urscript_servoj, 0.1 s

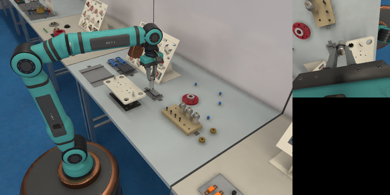R joints 6 -13 102 0 91 -109, 519 -52 1058, 0 -1 -100, -97 -22 0, 23. Base. Camera 110 -1021 1700, 29 75 -59, 93 -37 -1
servoj([0.1106, -0.2251, 1.7809, -0.0068, 1.5835, -1.9077])
rq_move(201)
set_base([0.000, 0.000, 0.0000])

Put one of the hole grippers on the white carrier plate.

servoj([0.0484, -0.3051, 1.8834, -0.0018, 1.5652, -1.8461])
rq_move(223)
set_base([0.000, 0.000, 0.0001])
